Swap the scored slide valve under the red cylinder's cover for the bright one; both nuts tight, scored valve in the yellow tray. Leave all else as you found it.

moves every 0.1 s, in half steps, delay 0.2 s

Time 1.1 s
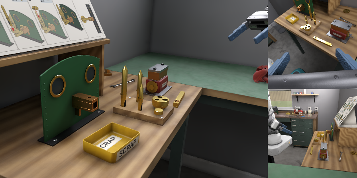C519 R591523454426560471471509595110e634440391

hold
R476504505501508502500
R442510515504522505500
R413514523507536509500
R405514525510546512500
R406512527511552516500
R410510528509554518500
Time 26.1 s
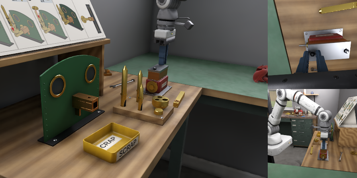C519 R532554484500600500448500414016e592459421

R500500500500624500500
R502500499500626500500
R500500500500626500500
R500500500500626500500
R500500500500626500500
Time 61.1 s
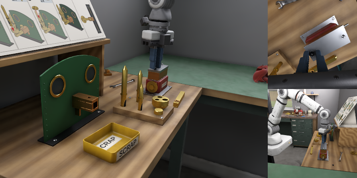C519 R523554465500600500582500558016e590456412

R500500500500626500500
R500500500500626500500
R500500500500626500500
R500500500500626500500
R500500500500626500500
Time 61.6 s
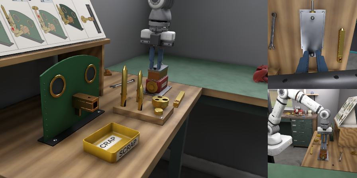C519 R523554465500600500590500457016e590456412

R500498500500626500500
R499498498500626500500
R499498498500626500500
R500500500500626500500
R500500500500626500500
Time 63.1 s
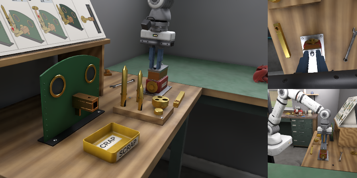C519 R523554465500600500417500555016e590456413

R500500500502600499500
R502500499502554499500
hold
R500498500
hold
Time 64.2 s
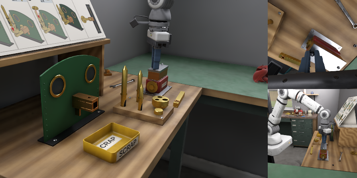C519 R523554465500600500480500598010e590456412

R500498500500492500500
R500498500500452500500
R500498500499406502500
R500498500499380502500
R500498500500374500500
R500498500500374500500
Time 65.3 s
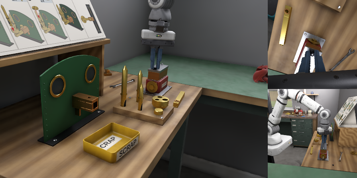C519 R523554465500600500401500485009e590456413

R500498500500374500500
R500498500501374502500
R500498500501374502500
R500498500500376500500
R500498500500376500500
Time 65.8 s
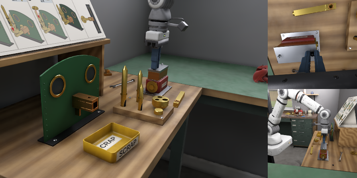C519 R523554465500600500468500405009e590456413

R500498500500374500500
R501498502501374502500
R501498502501374502500
R501498502501374502500
R501498502502374499500
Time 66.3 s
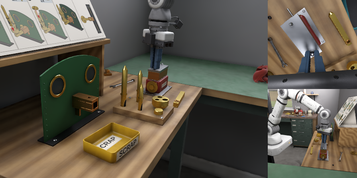C519 R523554465500600500569500427009e590456413

R501498502502374499500
R501498502501374502500
R501498502501374502500
R501498502501382502500
R501498502502422499500
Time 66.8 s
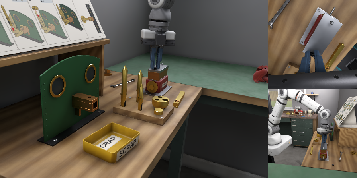C519 R523554465500600499596500527009e590456413

hold
R501498502500494500500
hold
hold
hold
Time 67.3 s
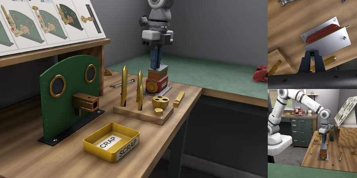C519 R523554465500600499574500567009e590456413

R501498502502502499510
R501498502502502499507
hold
hold
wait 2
R499500498500526500500
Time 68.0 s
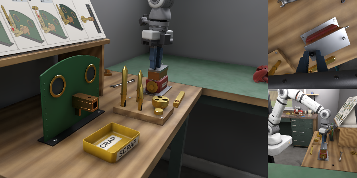C519 R523554465500600500574500567016e590456413

R499500498500572500500
R500500500500610500500
R500500500500624500500
R500500500500626500500
R500500500500626500500
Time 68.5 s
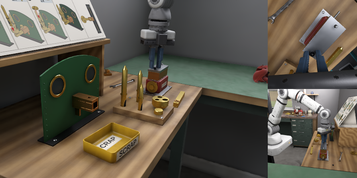C519 R523554465500600500598500520016e590456412

R502500499500626500500
R502500499500626500500
R500500500500626500500
R500500500500626500500
R500500500500626500500
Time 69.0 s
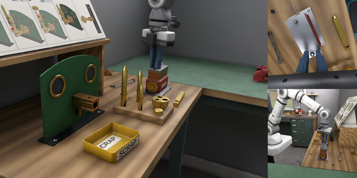C519 R523554465500600500563500422016e590456413

R500498500500624500500
R500498500500624500500
R500500500500626500500
R500500500498626501500
R500500500498626501500
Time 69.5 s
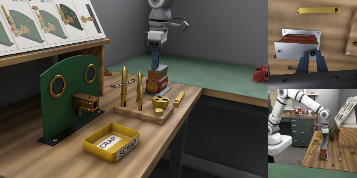C519 R523554465500600500461500408016e590456412

R500500500499626498500
R502500499499626498500
R499498498500626500500
R500498500500626500500
R500498500500626500500
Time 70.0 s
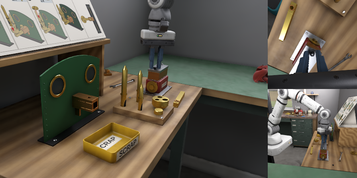C519 R523554465500600500400500493016e590456413

R500500500500626500500
R502500499500626500500
R500500500500626500500
R500500500500600500500
R500500500500554500500
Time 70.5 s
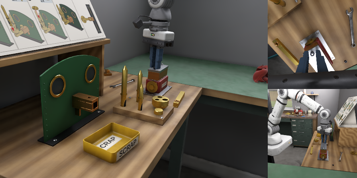C519 R523554465500600500448500585016e590456413

hold
hold
hold
R500500500500498500484
hold
hold
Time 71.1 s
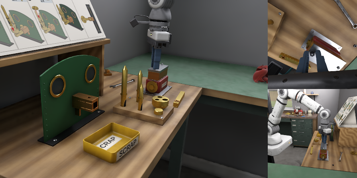C519 R523554465500600500480500598016e590456413

hold
R500500500500476500500
R500500500502434499500
R500500500502398499500
R500500500500386500500
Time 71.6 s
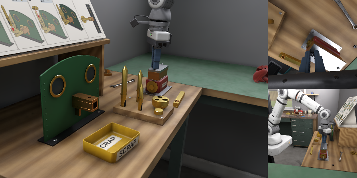C519 R523554465500600500474500597009e590456413

R500500500500384500500
R500500500500384500500
R500500500500384500500
R500500500500384500500
R500500500500384500500
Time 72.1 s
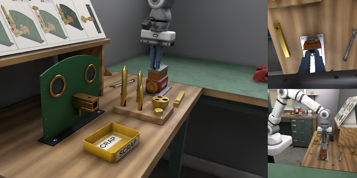C519 R523554465500600501407500536009e590456412

R500500500500384500500
R500500500500384500500
R500500500500384500500
R500500500500384500500
R500500500500384500500
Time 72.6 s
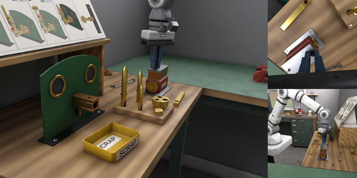C519 R523554465500600500420500440009e590456412

R500500500500384500500
R500500500500384500500
R500500500500384500500
R500500500500384500500
R500500500500384500500
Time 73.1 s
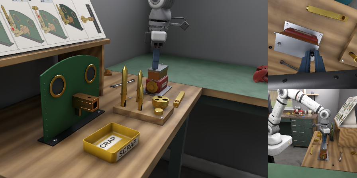C519 R523554465500600500507500400009e590456412

R500500500500384500500
R500500500500384500500
R500500500500384500500
R500496500500408500500
R500488500500452500500
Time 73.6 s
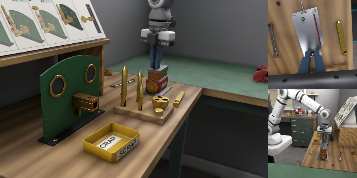C519 R523554465500600500588500453009e590456413

R492476502
R477466507501504502500
R452474514500512500500
R425496522500520500500
R413530523500526500500
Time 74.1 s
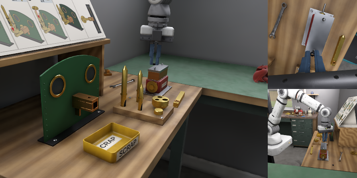C519 R521550465500600500600500491009e589456412

R421564521500530500500
R442584515500528500500
R458588512501526502500
R473578508501520502500
R485568504501514502500
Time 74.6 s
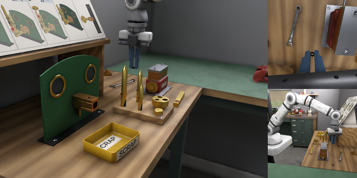C519 R503559470501600500596499471009e575469419

R492556502502510499500
R496546501
R498532501500502500500
R500520500
R502510499
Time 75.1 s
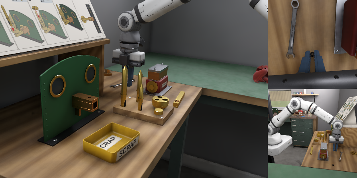C519 R499576471501600500591500459009e568478423

hold
hold
R500500500500500500540
R500500500500500500540
R500500500500500500540
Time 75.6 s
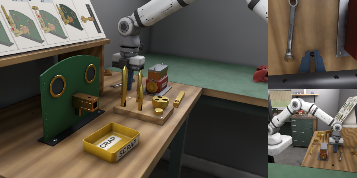C519 R499579471500600500591500459009e568479423

R500500500500500500540
R500500500500500500540
R500500500500500500532
hold
hold
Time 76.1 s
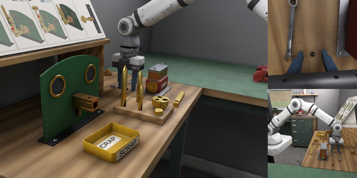C519 R499579471500600500591500459048e568479424

hold
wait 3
R502494499
R502470499502500499500
R506440500506500498500
R513410502513500494500
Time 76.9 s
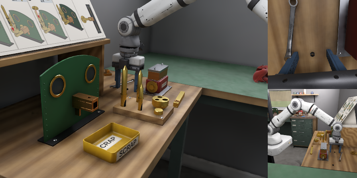C519 R499579471500600500591500459066e568479423

R524394505520500490500
R531382508528500488500
R538378508533502484500
R544378508537502483500
R550388508536500481500
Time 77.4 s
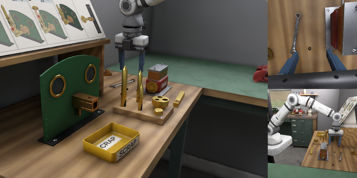C519 R503557472506599513591500459066e574468417

R567434508535500484500
R577486509533500484500
R575538508527502486500
R562562505522502490500
R543570504516500491500
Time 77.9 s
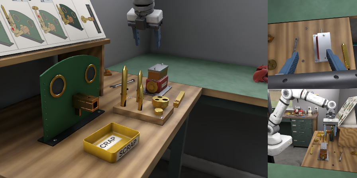C519 R518536475519589542591501459066e584456406

R528564502513500494500
R513552501
R506542498
R502528499
R500518500
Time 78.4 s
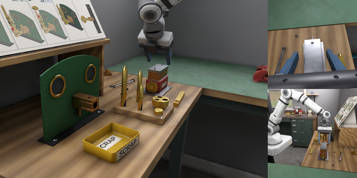C519 R528552476524581554591500458066e584456405

hold
R500502500
hold
hold
R500498500500500500460
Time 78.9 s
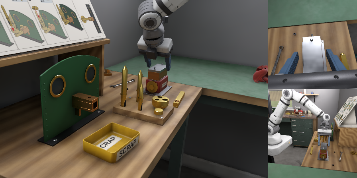C519 R528556475524581553591501458066e582458406

R500498500500500500460
R500498500500500500460
R500500500500500500460
R500500500500500500460
R500500500500500500490
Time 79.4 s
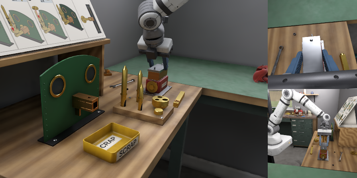C519 R528556475524581553591500458046e582458406

R502496499499500498490
R502492499499500498490
R502482499
R502470499
R510460497
R524452495
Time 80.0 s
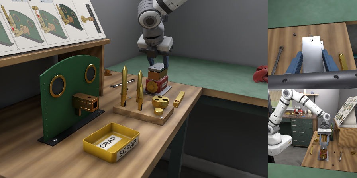C519 R528554475525581553591500458046e583457406

R550450494
R581456491
R596476508
R592500538
R574536554
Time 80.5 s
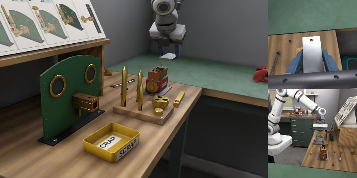C519 R540543474525581553591500458046e593450402

R555574547
R541596528
R530598516
R521588508
R514574504
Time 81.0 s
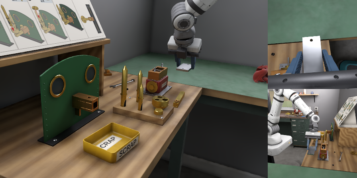C519 R556558485525581553591500458046e598450407

R507562502
R502548499
R501534498
R499520498
R500510500
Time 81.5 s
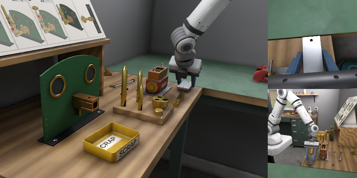C519 R558575486525581553591499458046e591456414

hold
hold
R500500500500500500510
hold
hold
hold
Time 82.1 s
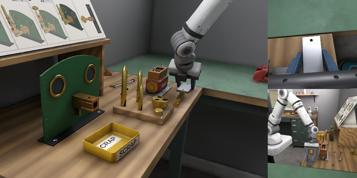C519 R558577485525581553591500458046e589457416

R500496500
R498470501502492501500
R494442500507482504500
R487424499513466509500
R479426500516452512500
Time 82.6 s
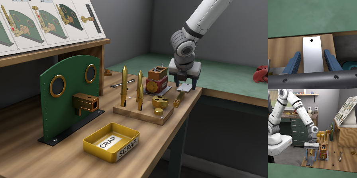C519 R558575486524581554591500459056e590456415

R475430499517442514500
R474432495514438513500
R471434494511432509500
R469432488509428504500
R467432478508422498500
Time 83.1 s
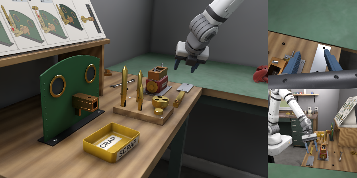C519 R553557485491574567599512500056e606446403

R462432469508418491500
R457458465504422486500
R452486462502430485500
R446512465499440484500
R445520474500446485500
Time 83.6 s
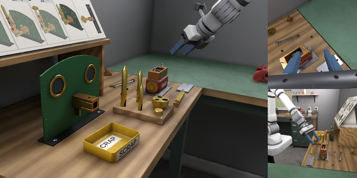C519 R544542479452571551578507562056e619441394

R449524483499456488500
R458520491497468490500
R474512495498482494500
hold
R500500500500498500500
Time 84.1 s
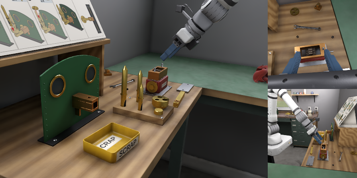C519 R532546473444578528545500589056e614443401

R502498499
hold
hold
hold
R487518506500502500468
R476534509
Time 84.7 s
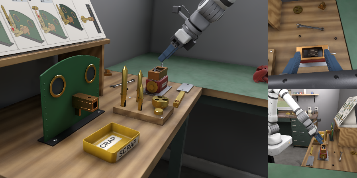C519 R530547473444579526542500591056e613444402

R474544510
R487538506
R496532501
R500528500
R500522500
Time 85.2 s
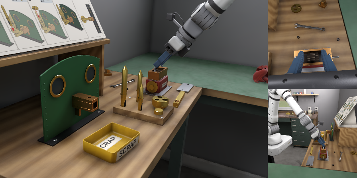C519 R526554474444579526543500590036e607447407

R502516499
R500508500
hold
hold
hold
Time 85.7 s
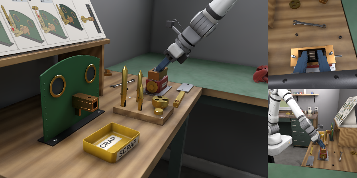C519 R526559474444579526543500590024e605448409

R500500500500500500476
hold
hold
hold
hold
hold
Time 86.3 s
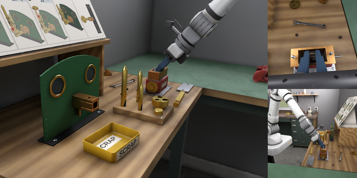C519 R526559475444579526543500590014e605448410

R499496498
R499488498
R500480500
R500472500
R502466499
R502462499
R502454493502500501500
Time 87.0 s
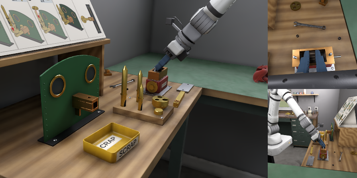C519 R526556474444579526543500590014e606447408

R505448482504500505500
R514446454504502507500
R523456422503504510500
R516468396501502510500
R497478382500498508500
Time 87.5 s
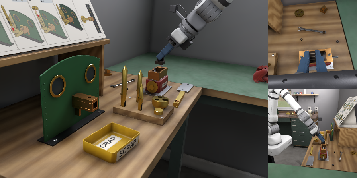C519 R527545470443577528543500590014e613443400

R476488380500496508500
R461494380500494506500
R453496380500494506500
R447496382499494504500
R445498383497496505500
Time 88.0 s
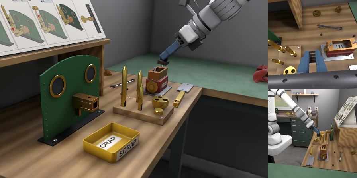C519 R526540442437572528542502591014e624439385

R443498383497496505500
R444502385497496505500
R444508385
R447518386498496501500
R450530385499496496500
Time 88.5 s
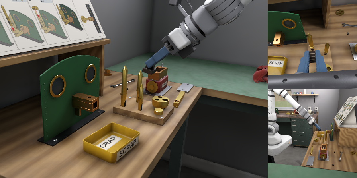C519 R512540412433570525539504592014e622439381

R454540392498496492500
R461548401499498488500
R467552416498498486500
R475550426501498487500
R479544442499496490500
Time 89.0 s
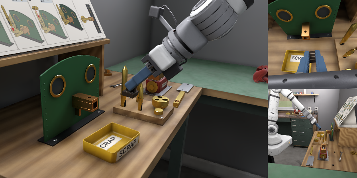C519 R500548385436573523538503593014e607442376

R484536452500496492500
R489526468500498494500
hold
R499502496
hold
